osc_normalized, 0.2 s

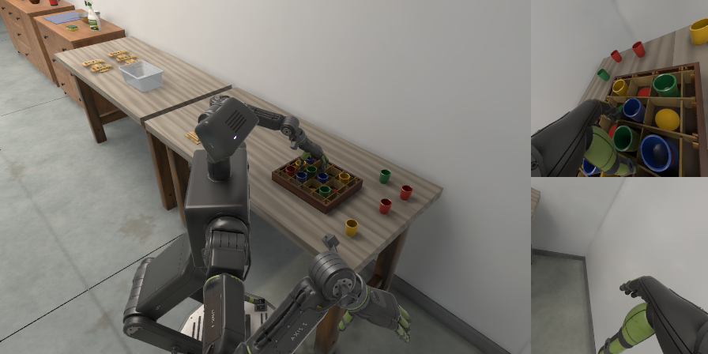R 346 -431 293, 0 0 -100, 100 0 0, 96, tips 15 -12 123, 21 106 124, 4 106 125, -13 107 122, -28 104 102. L 366 417 70, -1 1 -100, -99 10 1, 77, tips 14 0 125, 23 -93 126, 7 -92 125, -10 -41 61, -22 -40 54. Base. Camera 110 -837 1012, 3 79 -62, 100 -5 0

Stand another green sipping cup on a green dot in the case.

[0.011, 0.001, -0.003, 0.000, 0.000, 0.000, -1.00, 0.000, 0.000, 0.000, 0.000, 0.000, 0.000, 0.000, 0.000, 0.000, 0.000, 0.000, 0.000, 0.000, 0.000, 0.000, -0.012, -0.015, 0.100, 0.003, 0.005, -0.031, -0.73, 0.000, 0.000, 0.000, 0.003, 0.020, 0.005, -0.001, 0.017, 0.003, 0.000, 0.000, 0.000, 0.003, 0.003, 0.013, 0.000, 0.000, 0.000]
